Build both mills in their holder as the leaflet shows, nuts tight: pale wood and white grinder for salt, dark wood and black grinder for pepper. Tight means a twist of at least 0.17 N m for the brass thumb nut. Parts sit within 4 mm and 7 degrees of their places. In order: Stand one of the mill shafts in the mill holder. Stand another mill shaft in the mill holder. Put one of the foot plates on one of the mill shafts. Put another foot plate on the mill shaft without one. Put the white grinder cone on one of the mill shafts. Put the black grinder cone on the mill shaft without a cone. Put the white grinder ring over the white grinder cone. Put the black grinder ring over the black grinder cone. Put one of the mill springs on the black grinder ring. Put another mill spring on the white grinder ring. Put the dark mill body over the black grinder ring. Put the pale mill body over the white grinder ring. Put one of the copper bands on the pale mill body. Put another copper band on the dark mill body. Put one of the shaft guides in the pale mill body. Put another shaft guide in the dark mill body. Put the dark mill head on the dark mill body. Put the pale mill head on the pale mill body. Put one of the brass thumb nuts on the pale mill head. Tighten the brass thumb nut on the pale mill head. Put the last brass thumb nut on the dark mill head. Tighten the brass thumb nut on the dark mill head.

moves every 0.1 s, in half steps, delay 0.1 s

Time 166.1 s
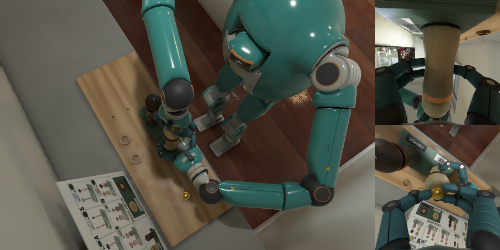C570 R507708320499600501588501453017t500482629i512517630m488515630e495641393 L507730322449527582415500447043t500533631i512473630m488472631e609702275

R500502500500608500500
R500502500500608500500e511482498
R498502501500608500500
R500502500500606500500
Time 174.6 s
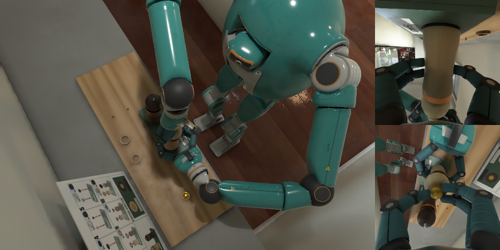C570 R506707321500600500432500426016t500480629i512515631m488512630e499633393 L507730322449527582415500447043t500533630i512473630m488472631e609702275

R501502502500606500500
R502502499500608500500e518482495
R502502499500606500500
R502502499500606500500e522480493
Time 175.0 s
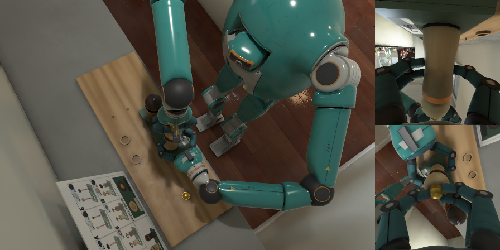C570 R506707321499600500400499499016t500480629i512515631m488512630e502628392 L507730322449527582415500447043t500533630i512473630m488472631e609702275

R502502499500608500500
R502502499499608498500
R502502499499606498500e524482494
R500504500500602500500
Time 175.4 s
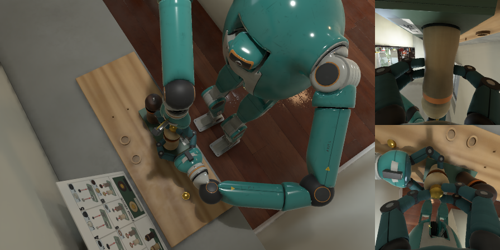C570 R507707321499600501430499571016t500480629i512515631m488512630e507624391 L507730322449527582415501447043t500533630i512473630m488472631e609702275

R501502497500564500500
hold
hold
hold
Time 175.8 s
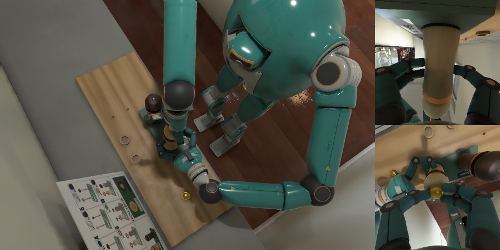C570 R507707321499600501471499596016t500480629i512515631m488512631e510622390 L507730322449527582415501447043t500533630i512473630m488472631e609702275

R500500500500500500500
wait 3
R499502498499496498500t500509496i500491496m500494497
R499502498499490498500t500504499i500496499m500498499 Lt500491498m500509497
R499502498500472500500t500499500i500501500m500501500
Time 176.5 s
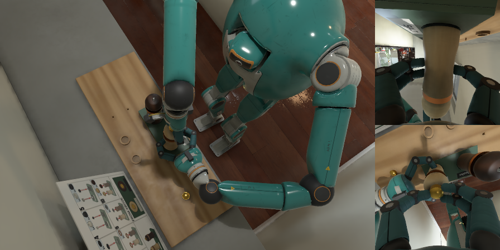C570 R507707321500600501470499595016t500480629i512515631m488512631e510622390 L507730322449527582415501447043t500533630i512473630m488472631e609702275

R500502500500450500500t500498500i500502500m500502500
R500502500499424498500t500497500i500503500m500503500
R497502499500402500500t500496500i500503500m500504500e479514509
R497502499500392500500t500498500
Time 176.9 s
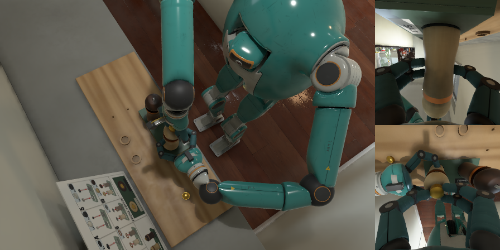C570 R507708321500600501439499579020t500478630i512517631m488513631e507624391 L507730322449527582415501447043t500533630i512473630m488472631e609702275

R500500500500390500500t500501500e480518506
R499500498500392500500i500502500m500503500
R499500498500392500500t500502500m500504500e483518504
R498504501502392499500i500501499m500503500
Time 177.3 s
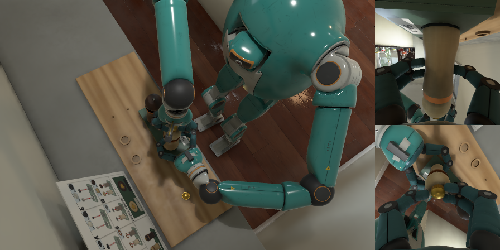C570 R506707321499600501400499509024t500477629i512519631m488517631e503628392 L507730322449527582415500447043t500533630i512473630m488472631e609702276

R500500500502390499500t500501500e485520503
R499498498500390500500
R499500498500392500500t500501500
R500502500502390499500e488518500
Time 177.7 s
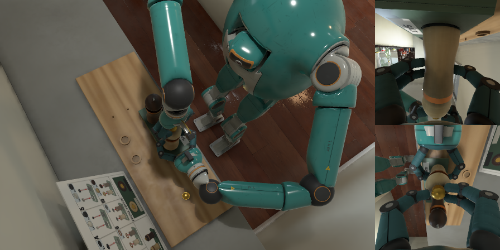C570 R506707321499600500433500426024t500478629i512520630m488520631e498634393 L507730322449527582415500447043t500533630i512473630m488472631e609702276

R499502498502392499500
R499500498500392500500
R500498500500390500500e492514503
R500500500500392500500
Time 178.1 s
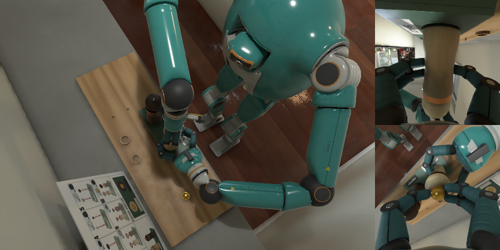C570 R506708320500600500499500400024t500479629i512520630m488520631e496637393 L507730322449527582415501447043t500533630i512473630m488472631e609702275

R502502499502392499500e496514498
R500504500503392501500
R502500499500392500500
R500500500500390500500e494512502
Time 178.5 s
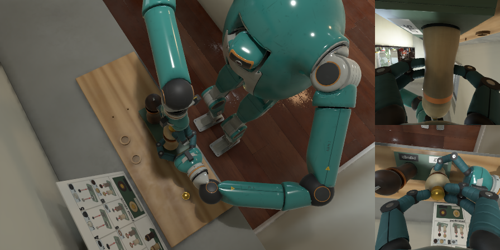C570 R506708321499600501572501431024t500479629i512520630m488520631e495640393 L507730322449527582415501447043t500533630i512473630m488472631e609702275

R500500500500390500500
R502500499500392500500
R500502500502392499500e497512499
R500500500502390499500
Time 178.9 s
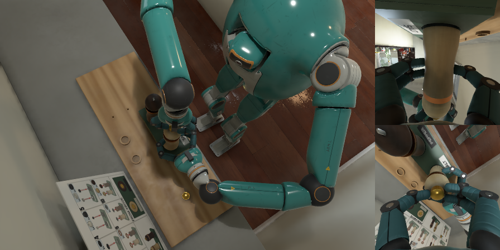C570 R507708321499600500600500506024t500479630i512520630m488520631e493644394 L507730322449527582415500447043t500533630i512473630m488472631e609702275

R500500500500392500500
R500502500500390500500e497510499
R500500500500390500500
R500500500500390500500
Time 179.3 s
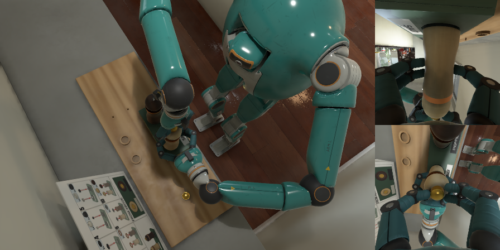C570 R507708321500600501563500578024t500479630i512520630m488520631e493646394 L507730322449527582415500447043t500533630i512473630m488472631e609702275

R500502500500398500500e498508501
R500500500500438500500t500501500
R500500500500478500500
hold
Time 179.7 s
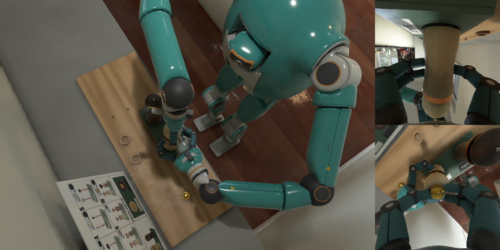C570 R507708321500600501499499600024t500479630i512520630m488520631e493648394 L507730322449527582415500447043t500533630i512473630m488472631e609702276

hold
R498502501500502500500i500496500m500496500
R498502501500504500500i500495500m500495500
R500502500500510500500t500499500m500495500
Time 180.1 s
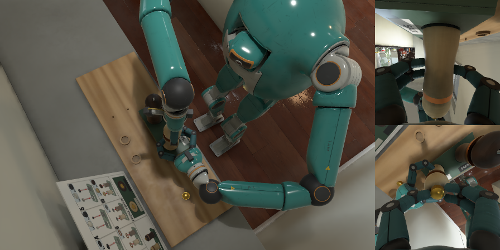C570 R507708321500600501499499600023t500479630i512520630m488519631e492648394 L507730322449527582415500447043t500533630i512473630m488472631e609702276

R500500500500518500500i500495500m500495500
R500500500500536500500i500495500m500495500
R500500500500556500500i500500501m500495500
R500500500500580500500t500503499i500499499m500499499e503488498
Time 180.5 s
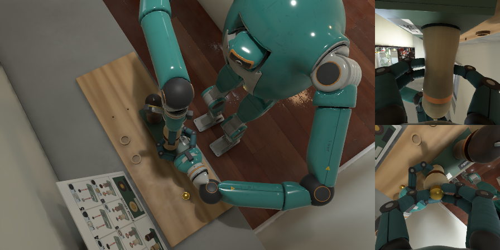C570 R507708321500600501514499599019t500478630i512514631m488513631e492648394 L507730322449527582415500447043t500533630i512473630m488472631e609702276

R499502498500598500500t500508497i500497498m500497497
R499500498500606500500t500511495i500493496m500495496
R499500498500608500500t500511495i500492496m500493496e504486499
R499500498498608501500i500491496m500491496
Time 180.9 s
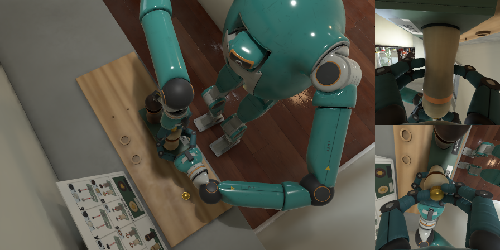C570 R507708321500600501580499560016t500480629i512514630m488513631e493645393 L507730322449527582415501447043t500533630i512473630m488472631e609702275

R500500500498610501500
R500500500500608500500t500510495e506486498
R499500498500606500500
R499500498500608500500
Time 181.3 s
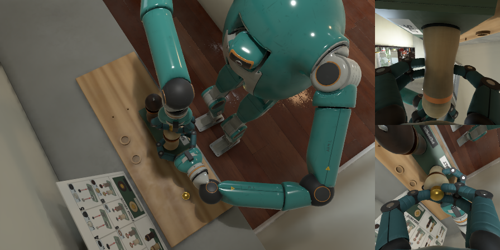C570 R507708321500600501600500492016t500480629i512514631m488512631e494643394 L507730322449527582415500447043t500533630i512473630m488472631e609702275

R500500500500608500500e506484498
R500500500500608500500
R498500501498608501500
R498500501498608501500e507482500
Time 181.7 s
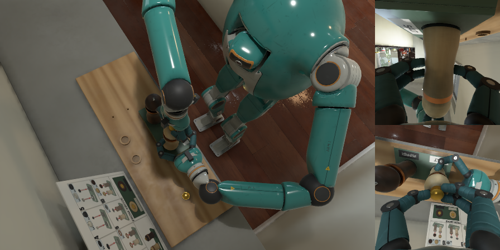C570 R507708320500600501563501423016t500480629i512514631m488512631e495640393 L507730322449527582415500447043t500533630i512473630m488472631e609702275

R498500501500608500500
R500500500500608500500e511482495
R500502500500608500500
R501500502500606500500e511482495
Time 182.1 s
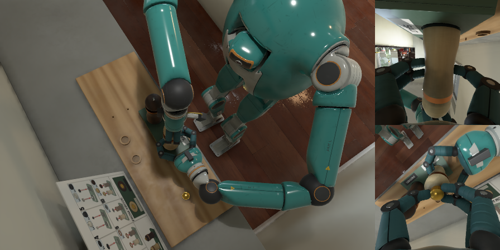C570 R506708321500600500486500401016t500480629i512514631m488512631e497636393 L507730322449527582415500447043t500533631i512473630m488472631e609702276

R501500502500606500500
R501502502500608500500e514480496
R501502502500608500500
R501502502500608500500
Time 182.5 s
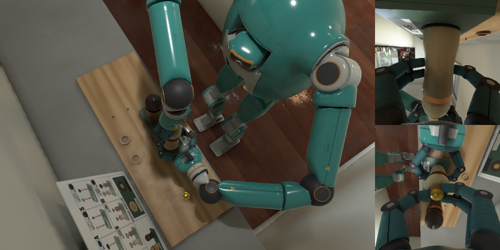C570 R506708321499600500419500442016t500480629i512514631m488512631e499632393 L507730322449527582415500447043t500533631i512473630m488472631e609702275

R501502502500606500500e517482494
R502502499500608500500
R502500499500608500500e522480493
R500502500500606500500
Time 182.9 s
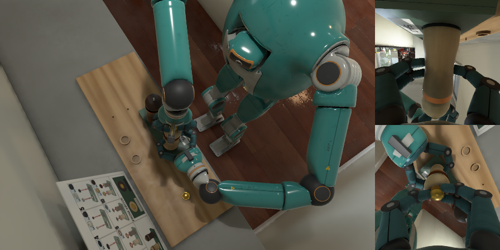C570 R506708321499600501402499519015t500481629i512513630m488512631e503628392 L507730322449527582415500447043t500533631i512473630m488472631e609702276

R500502500500608500500e523480492
R502502499498608501500
R502502499498600501500
R502502499500564500500
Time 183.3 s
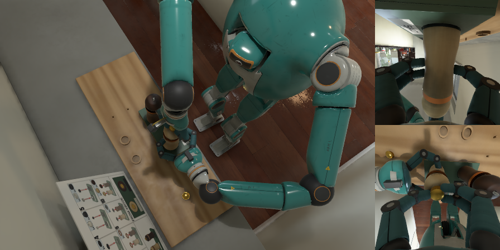C570 R506708321499600501446499584015t500481629i512513630m488512631e508624391 L507730322449527582415500447043t500533631i512473630m488472631e609702275

hold
hold
hold
R500502500500496500500t500505498i500496498m500495498 Lt500488496i500508498m500510496
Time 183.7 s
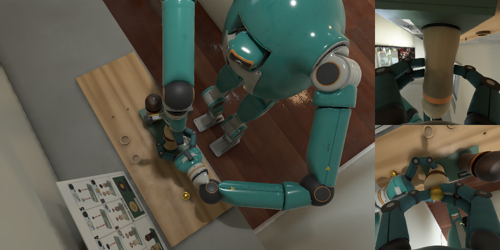C570 R507708321499600501472499596015t500481629i512513630m488512631e509623390 L507730322449527582415500447043t500533631i512473630m488472631e609702275

R500502500500490500500t500500499i500499500m500499500 Lt500487495i500509498m500511496
R500502500500472500500t500498500i500501500m500501500
R498502501500450500500t500497500i500503500m500503500e492504505
R498502501500422500500t500497500i500504500m500505500
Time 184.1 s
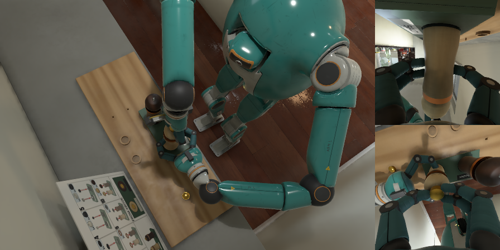C570 R507708321499600501453499588018t500478629i512515630m488513631e508624391 L507730322449527582415500447043t500533630i512473631m488472631e609702275

R499500498500402500500
R497500499502394499500t500499500i500503500e479520504
R497500499500392500500
R499500498500392500500t500501500
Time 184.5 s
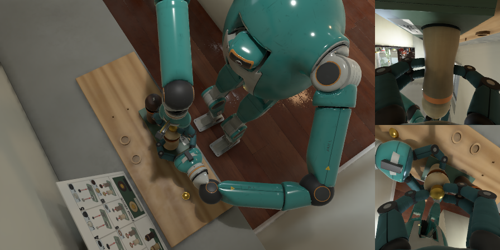C570 R506708321499600501408499540024t500476629i512518630m488517631e505627391 L507730322449527582415501447043t500533630i512473631m488472631e609702275

R499500498502394499500e485520503
R497500499502394499500t500502500i500501500m500503500
R499500498500392500500
R499500498499394498500e486516504
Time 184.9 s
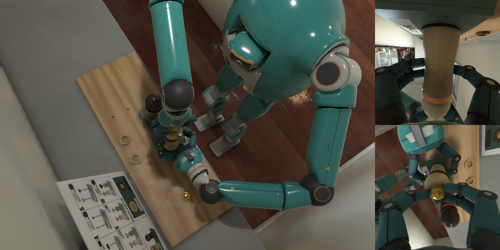C570 R506708321499600501412500452024t500478629i512519630m488519631e499633393 L507730322449527582415501447043t500533630i512473631m488472631e609702275

R500500500500394500500
R500500500500394500500
R500502500502394499500e491518501
R499500498502394499500
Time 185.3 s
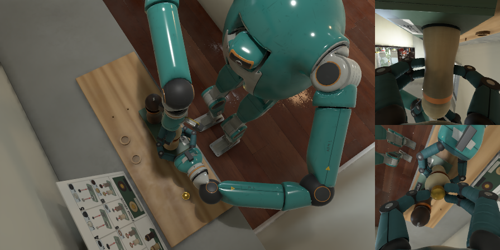C570 R506708321500600500464500407024t500478629i512520630m488520631e497635393 L507730322449527582415501447043t500533630i512473631m488472631e609702275

R501500497500400500500
R500502500500436500500
R500500500
hold
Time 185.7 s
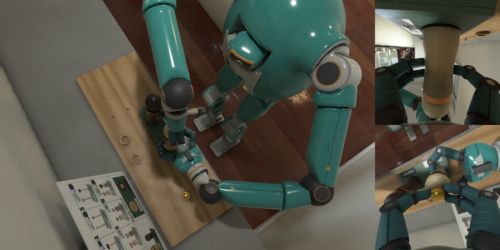C570 R506708321499600500521501402024t500478629i512520630m488520631e496639393 L507730322449527582415501447043t500533630i512473631m488472631e609702276

hold
hold
R499500498t500505500i500495500m500495500
R496500498
Rt500505500i500495500m500495500
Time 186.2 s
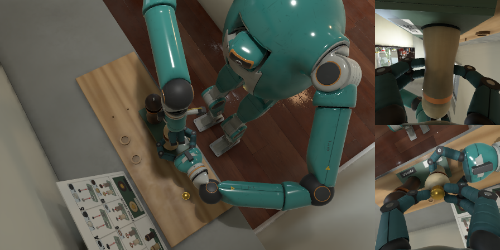C570 R506708320499600501521501402020t500480629i512518631m488518631e496639393 L507730322449527582415501447043t500533630i512473631m488472631e609702276

R499500498500502500500t500498500i500499500m500495500
Rt500502499i500497499m500498499
R500500500500502500500t500509495i500492496m500493496
Rt500516490i500488493m500490493
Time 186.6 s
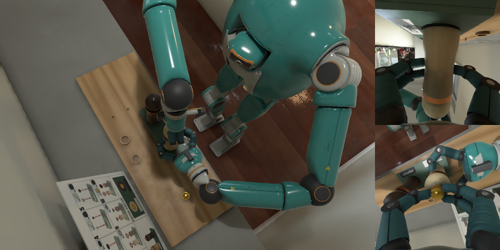C570 R506708320500600501520501402018t500481629i512516631m488515631e496639393 L507730322449527582415501447043t500533630i512473631m488472631e609702276

R497500499500502500500t500512493i500491495m500492495
R497500499500504500500t500512494i500489495m500490495
R500500500500506500500
R500500500501512502500e505492497
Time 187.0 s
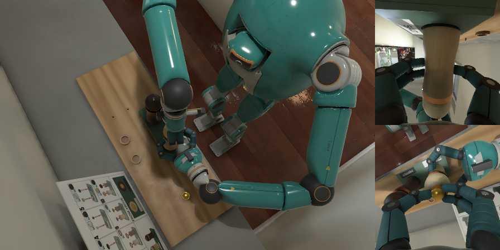C570 R506708320500600500518500402016t500482629i512516631m488515631e496639393 L507730322449527582415501447043t500533630i512473631m488472631e609702276

R500500500503522501500
R500500500502536499500
R498500501500548500500
R498500501500554500500e507486500 Lt500488496i500510497
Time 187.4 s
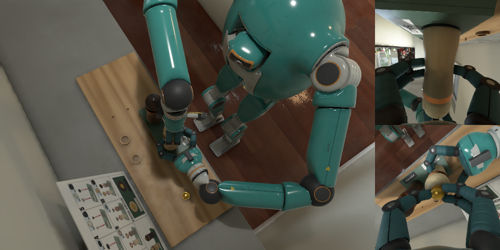C570 R506708320500600501492501400016t500482629i512516631m488515631e496637393 L507730322449527582415501447043t500533630i512473631m488472631e609702275

R500502500500556500500
R500502500500554500500
R501502502500554500500
R499502503500556500500
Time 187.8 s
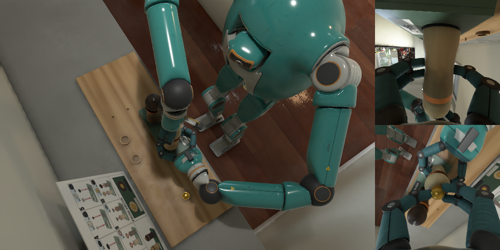C570 R506708320499600500457500410016t500482629i512516631m488515631e497635393 L507730322449527582415501447043t500533630i512473631m488472631e609702275

R501502502502556499500e508490497
R500502500502554499500
R500502500500554500500t500514492i500487493m500488493
R501502502500554500500
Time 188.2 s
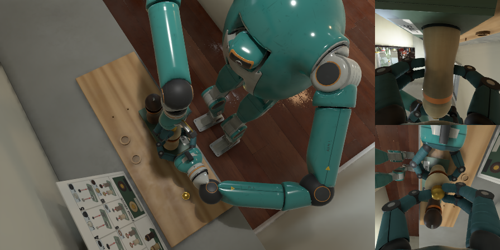C570 R506708321499600500420500439016t500482629i512516631m488515631e499633393 L507730322449527582415501447043t500533630i512473631m488472631e609702275

R501502502500556500500t500515491i500486492m500487492e509488496
R500502500502554499500t500516490i500485492m500486492
R500502500502554499500t500517490m500485492
R501502502500556500500
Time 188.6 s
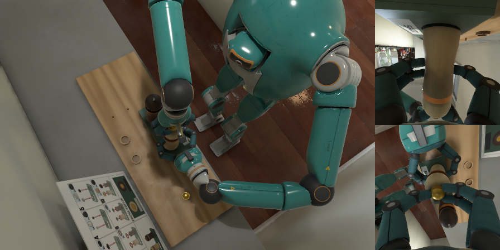C570 R506708321499600501403500477016t500482629i512516631m488515631e500631393 L507730322449527582415501447043t500533630i512473631m488472631e609702276

R501502502500556500500e511486498
R502502499500554500500
R502502499500554500500
R500502500499554498500
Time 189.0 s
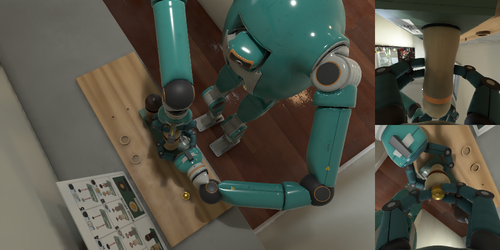C570 R506708321499600501401499513016t500482629i512516631m488515631e502629392 L507730322449527582415501447043t500533630i512473631m488472631e609702275

R502502499499554498500
R502502499500556500500e512490497
R502502499500552500500
R502502499499532498500
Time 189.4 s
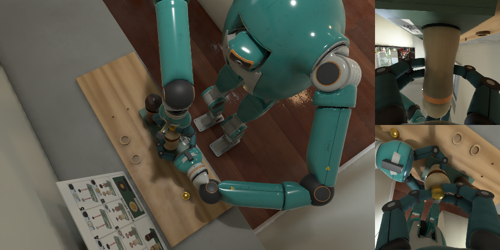C570 R507708321499600501417498556016t500482629i512516631m488515631e505626391 L507730322449527582415501447043t500533630i512473631m488472631e609702276

hold
hold
hold
R500502500500496500500t500513493i500488494m500489494
R500502500500490500500t500505498i500496498m500496498
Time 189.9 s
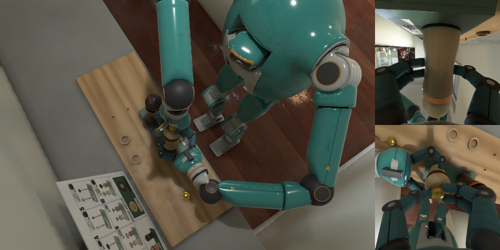C570 R506708321499600501420499560016t500482629i512516631m488515631e505626391 L507730322449527582415501447043t500533630i512473631m488472631e609702276

R500502500500472500500t500499500i500501500m500501500
R500502500501450497500t500498500i500502500m500502500e491508504
R497502499501422497500t500496500i500503500m500504500
R497502499500402500500
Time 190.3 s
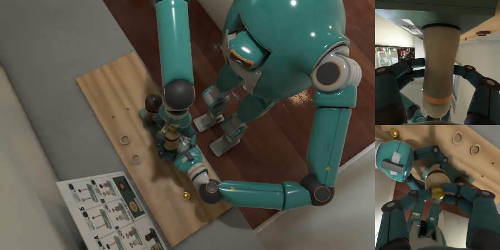C570 R507708321499600501410499543019t500481629i512517631m488516631e504627392 L507730322449527582415501447043t500533630i512473631m488472631e609702275

R497500499500394500500i500502500e483518506
R497500499500394500500
R498500497500396500500t500501500e488518503
R499502498502394499500m500501500
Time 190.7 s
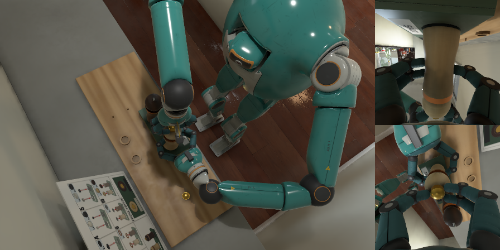C570 R506708321499600501409499459024t500478629i512519631m488519631e499632393 L507730322449527582415501447043t500533630i512473631m488472631e609702275

R499500498502392499500e490518499
R497502499500394500500
R499500498500396500500
R501500497502394499500e494516499
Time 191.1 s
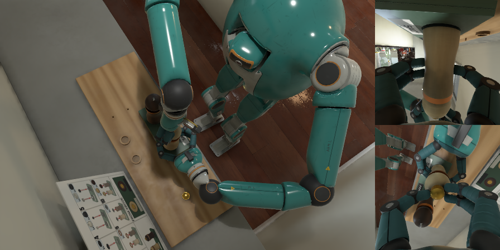C570 R506708321499600500466500406024t500479629i512520631m488520631e497637393 L507730322449527582415501447043t500533630i512473631m488472631e609702275

R501502497502394499500
R501502497500394500500
R501500497500394500500e496514501
R502500499500394500500
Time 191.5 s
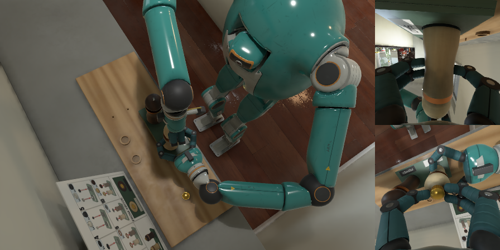C570 R506708320500600501544501410024t500479629i512520630m488520631e495640393 L507730322449527582415501447043t500533630i512473631m488472631e609702275

R502500499500394500500e496512498
R502502499502394499500
R502500499502394499500e497512499
R502500499500394500500
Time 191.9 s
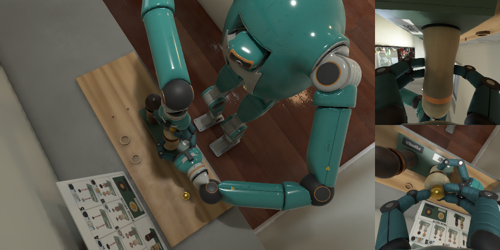C570 R506708320500600501595500469024t500479629i512520631m488520631e494643393 L507730322449527582415501447042t500533630i512473631m488472631e609702275

R500500500500394500500
R501502502500394500500e497510499
R501502502500394500500
R500500500500394500500
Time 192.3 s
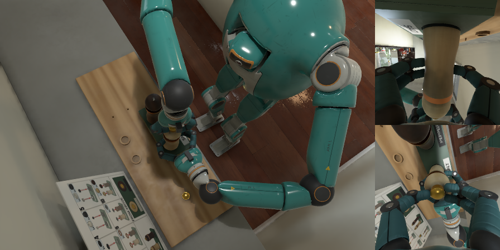C570 R507708320500600501593500538024t500479629i512520631m488520631e494645393 L507730322449527582415501447043t500533630i512473631m488472631e609702276

R500502500500394500500e497508499
R500500500500394500500
R499500503501394502500
R499500503500402500500
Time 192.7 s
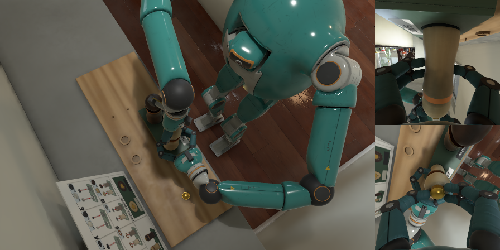C570 R507708320500600501537500593024t500479629i512520631m488520631e493647393 L507730322449527582415501447043t500533630i512473631m488472631e609702276

R500500500500438500500e498500501
R500500500500478500500
hold
hold
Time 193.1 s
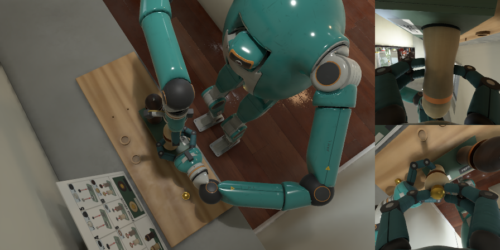C570 R507708321499600501490499600024t500479629i512520631m488520631e493648393 L507730322449527582415501447043t500533630i512473631m488472631e609702275

R500500500t500504500i500496500m500496500
R500498500500502500500t500505500i500495500m500495500
Rt500500501i500495500m500495500
R500500500500502500500t500498500i500500499m500495500
Ri500500499m500495500
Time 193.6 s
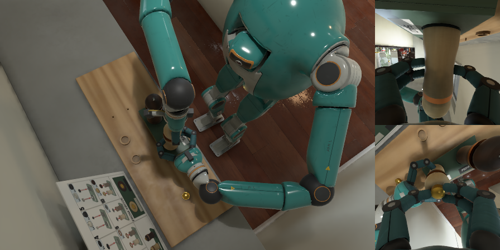C570 R507708321499600501492499600019t500480630i512517631m488515631e492648393 L507730322449527582415501447043t500533630i512473631m488472631e609702275

R500500500500502500500t500500499m500495500
R500500500500504500500t500505498i500497499m500498499
R500500500500506500500t500511495i500492497m500494496
R500500500500512500500t500516491i500488494m500490493 Li500510496m500510497
